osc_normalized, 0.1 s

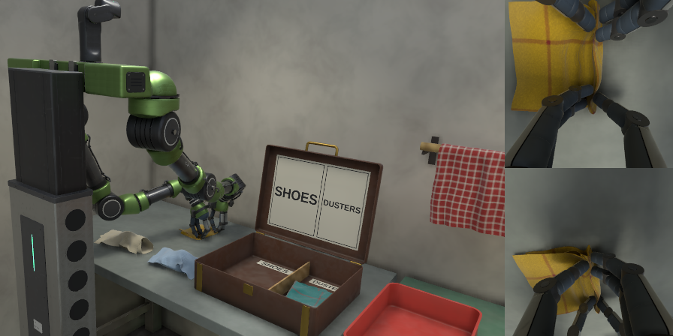R 664 18 800, -13 3 -99, -6 -100 -3, 1, tips 0 -8 146, 12 10 147, -12 9 147. L 567 22 800, 16 5 -99, -6 -100 -6, 2, tips 0 14 146, 12 -2 147, -12 -9 146. Base. Camera -779 -1177 1532, 80 56 -23, 58 -81 5

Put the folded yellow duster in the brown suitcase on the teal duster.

[-0.002, 0.006, 0.020, 0.000, 0.000, 0.000, 1.00, 0.000, 0.000, 0.000, 0.000, 0.000, 0.000, 0.000, 0.000, 0.000, -0.001, 0.005, 0.023, 0.000, 0.000, 0.000, 1.00, 0.000, 0.000, 0.000, 0.000, 0.000, 0.000, 0.000, 0.000, 0.000, 0.000, 0.000, 0.000]
